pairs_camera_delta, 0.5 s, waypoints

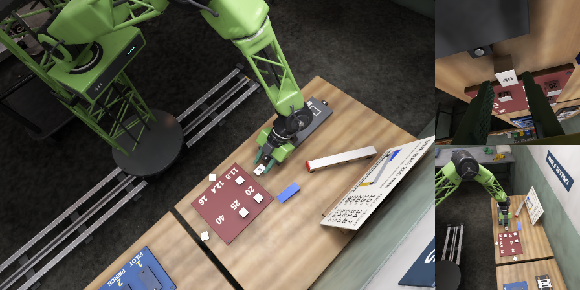R 151 79 944, -30 72 63, 66 63 -40, 38. Base. Camera 931, -14 -43 -89

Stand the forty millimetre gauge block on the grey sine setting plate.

position x=-3 y=+16 z=+21 | base forward=+0 left=+0 turn_left=+0.0
